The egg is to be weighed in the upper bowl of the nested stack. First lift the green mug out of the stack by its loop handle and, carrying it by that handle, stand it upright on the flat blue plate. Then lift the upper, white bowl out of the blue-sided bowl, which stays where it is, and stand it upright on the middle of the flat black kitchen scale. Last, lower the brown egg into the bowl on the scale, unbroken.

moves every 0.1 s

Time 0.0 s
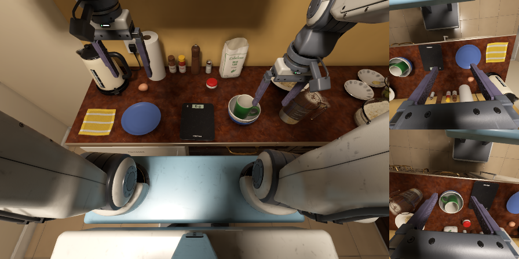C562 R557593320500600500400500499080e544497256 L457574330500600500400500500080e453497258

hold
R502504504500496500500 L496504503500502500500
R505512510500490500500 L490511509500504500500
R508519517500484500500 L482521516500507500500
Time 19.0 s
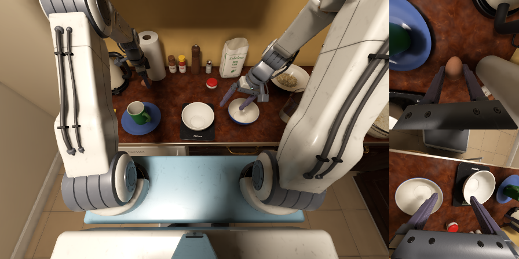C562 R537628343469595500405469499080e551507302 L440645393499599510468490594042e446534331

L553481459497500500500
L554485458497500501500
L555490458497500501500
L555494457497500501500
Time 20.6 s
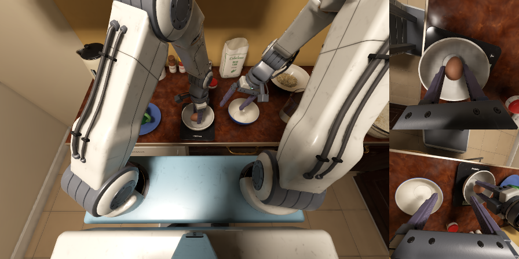C562 R537628343469595500405469499080e551507302 L502653344496600499468500595042e486525315

hold
hold
hold
L499506500
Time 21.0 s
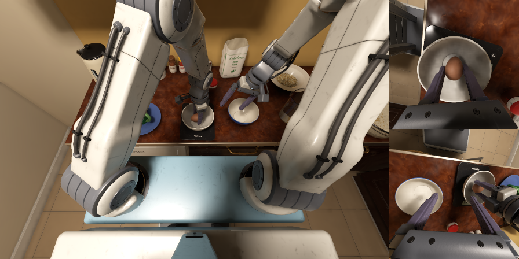C562 R537628343469595500405469499080e551507302 L502654344497600499468500595042e486526315

L499511500
L500513500
L500510500500500500509
L500506500
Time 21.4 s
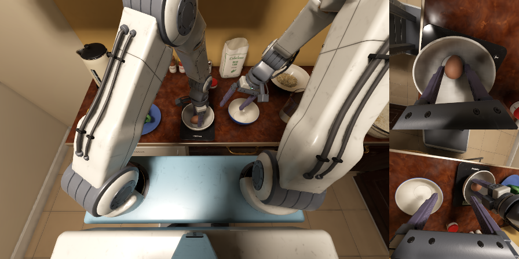C562 R537628343469595500405469499080e551507302 L502658344497600498468500595051e487528317

hold
hold
hold
hold
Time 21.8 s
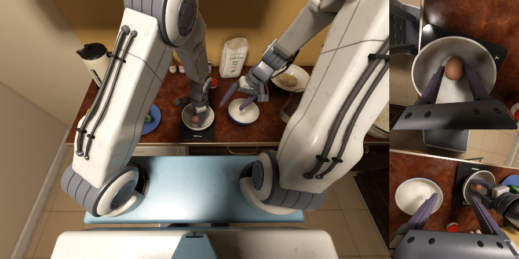C562 R537628343469595500405469499080e551507302 L502658344497600498468500595051e487529318

hold
L501490500
L501479500500500500512
L502464500
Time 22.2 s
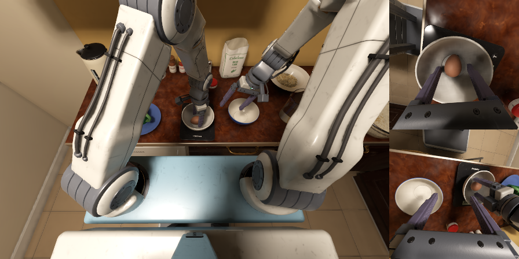C562 R537628343469595500405469499080e551507302 L502654344497600499468500595063e486527316

L501454500500500500517
L499446497
L496443492
L490448484
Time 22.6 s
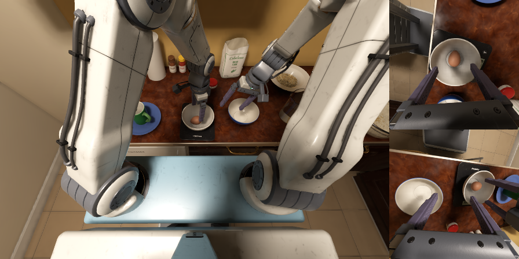C562 R537628343469595500405469499080e551507302 L502635343497600499468500595080e481516307

L486456477
L485469477
L487480481
L492490488
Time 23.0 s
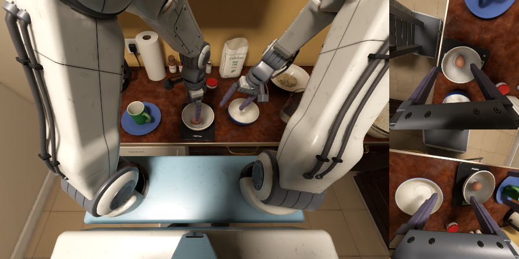C562 R537628343469595500405469499080e551507302 L497625336497600499468500595080e474507296

hold
hold
hold
L500500500
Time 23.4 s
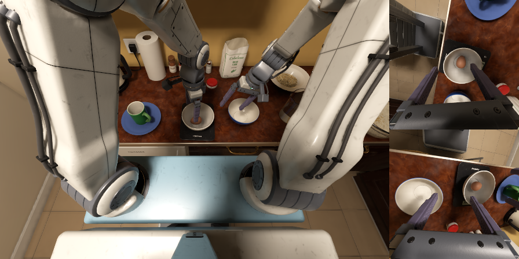C562 R537628343469595500405469499080e551507302 L497624335497600498468500595080e473506294

hold
hold
hold
hold
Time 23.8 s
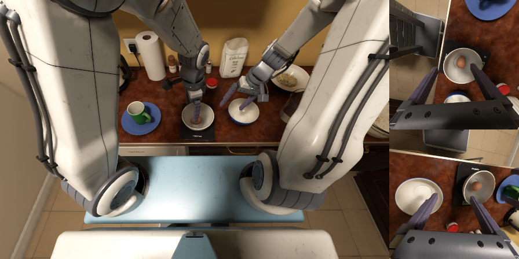C562 R537628343469595500405469499080e551507302 L497624335497600498468500595080e473506294

done
